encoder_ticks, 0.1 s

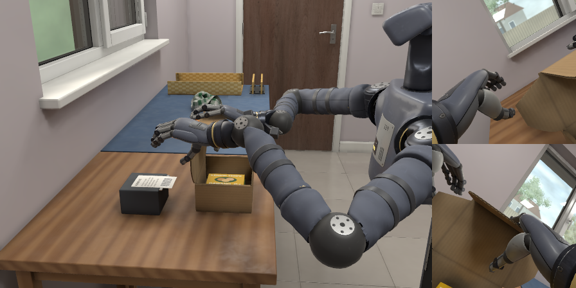R joints 77 41 -84 125 -12 -75 88, 599 -75 969, 83 12 -55, 55 8 83, 96, tips 15 -13 123, 21 107 124, 4 107 125, -12 107 122, -28 105 102. L joints 69 46 -56 111 30 -53 56, 654 131 990, 58 -28 -76, -76 14 -64, 60, tips 15 -9 125, 21 -84 125, 4 -84 125, -12 -85 122, -28 -87 109. Torso joints 532. Base. Camera 426 1117 1368, 11 -93 -34, -99 -12 -1
2926,2513,1088,3465,1908,1198,3044,96,15,-13,123,21,107,124,4,107,125,-12,107,122,-28,105,102,2829,2570,1416,3306,2391,1447,2689,60,15,-9,125,21,-84,125,4,-84,125,-12,-85,122,-28,-87,109,532,0,0,2048

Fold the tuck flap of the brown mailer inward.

2863,2505,1071,3419,1698,1233,3123,96,15,-13,123,21,105,124,4,107,125,-12,107,121,-28,104,103,2829,2570,1416,3305,2391,1447,2688,60,15,-9,125,21,-84,126,4,-84,126,-12,-85,122,-28,-87,109,532,0,0,2048
